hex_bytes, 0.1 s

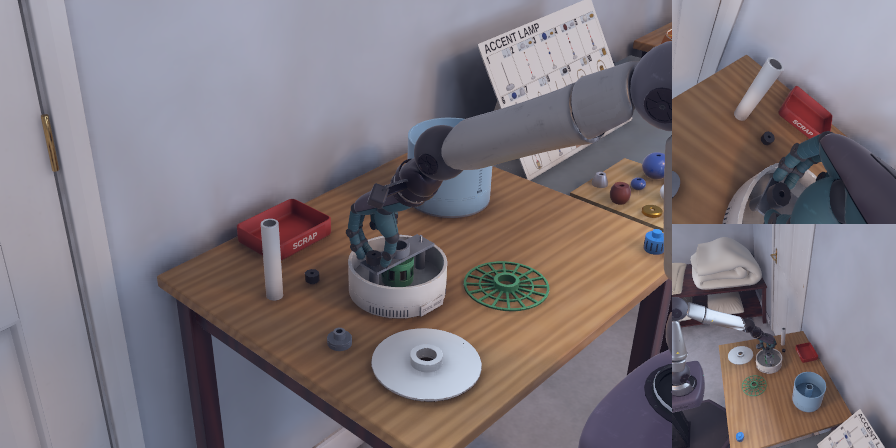R 43 771 1185, 0 100 -2, -71 1 70, 28, tips 15 25 124, 23 69 125, 6 69 125, -10 40 66, -22 39 59. Base. Camera 867, -1 52 86, 100 2 0

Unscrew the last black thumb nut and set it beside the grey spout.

7FB8007FC7F57FDA2AB30800800800800800800800800800800800800800800800800800800
